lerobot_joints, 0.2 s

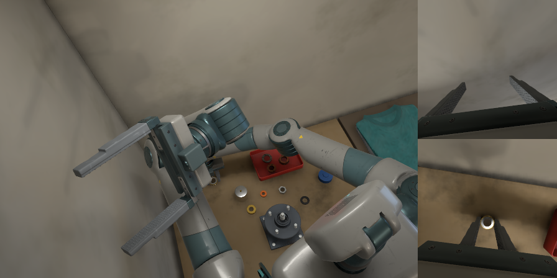R joints 70 -9 -106 46 -97 67 -108, 650 103 22, 0 0 -100, -21 -98 0, 39. L joints 91 0 -26 125 -111 -83 -166, 238 325 946, -36 88 30, -60 3 -80, 128. Torso joints 858. Camera -9 212 1379, 53 -12 -84, -45 -88 -16
{"right_j1.pos": 69.5, "right_j2.pos": -8.6, "right_j3.pos": -106.1, "right_j4.pos": 46.3, "right_j5.pos": -96.9, "right_j6.pos": 67.1, "right_j7.pos": -108.5, "right_grip.pos": 31, "left_j1.pos": 90.9, "left_j2.pos": -0.3, "left_j3.pos": -25.8, "left_j4.pos": 125.5, "left_j5.pos": -111.2, "left_j6.pos": -82.8, "left_j7.pos": -166.1, "left_grip.pos": 100, "t1.pos": 857.6}

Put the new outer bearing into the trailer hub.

{"right_j1.pos": 71.9, "right_j2.pos": -6.1, "right_j3.pos": -106.0, "right_j4.pos": 53.3, "right_j5.pos": -97.1, "right_j6.pos": 68.3, "right_j7.pos": -104.3, "right_grip.pos": 23, "left_j1.pos": 90.9, "left_j2.pos": -0.4, "left_j3.pos": -25.8, "left_j4.pos": 125.5, "left_j5.pos": -111.3, "left_j6.pos": -82.8, "left_j7.pos": -166.1, "left_grip.pos": 100, "t1.pos": 857.6}
